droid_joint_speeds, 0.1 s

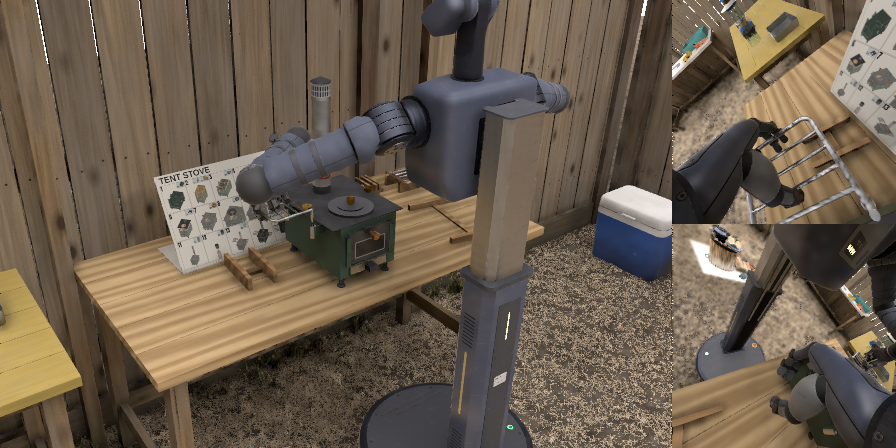R joints 50 66 -55 123 112 -88 -77, 318 -220 1026, -2 0 -100, -64 77 1, 32, tips 15 23 124, 24 70 125, 6 70 125, -10 40 66, -22 39 59. L joints 45 59 -60 119 48 -113 143, 428 333 950, 5 -16 -99, 3 -99 16, 65, tips 15 -2 124, 24 -87 124, 6 -77 123, -10 -43 56, -22 -42 51. Torso joints 781. Base. Camera -1136 1202 1836, 73 -51 -46, -57 -82 1

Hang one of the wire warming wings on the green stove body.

[0.00, 0.00, 0.00, 0.00, 0.00, 0.00, 0.00, 0.67, 0.000, 0.000, 0.000, 0.000, 0.000, 0.000, 0.000, 0.000, 0.000, 0.000, 0.000, 0.000, 0.000, 0.000, 0.000, 0.00, -0.05, -0.07, -0.06, -0.10, -0.01, -0.08, 0.48, 0.000, 0.000, 0.000, 0.000, 0.000, 0.000, 0.000, 0.000, 0.000, 0.000, 0.000, 0.000, 0.000, 0.000, 0.000, 0.000, 0.000, 0.000, 0.00]
